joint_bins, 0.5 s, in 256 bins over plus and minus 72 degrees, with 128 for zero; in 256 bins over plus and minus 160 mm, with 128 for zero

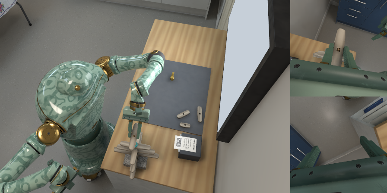R joints 78 97 -34 140 159 -130 99, 338 -367 121, 0 0 -100, 9 100 0, 110. L joints 130 23 -75 100 -97 75 -7, 514 -68 293, 24 -67 -70, -95 -33 0, 27. Torso joints 147. Base. Camera 770 -401 1239, -28 47 -84, 87 49 -1

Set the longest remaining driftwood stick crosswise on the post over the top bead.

128 128 128 128 128 128 128 255 122 130 125 135 123 122 134 0 128 128 128 128
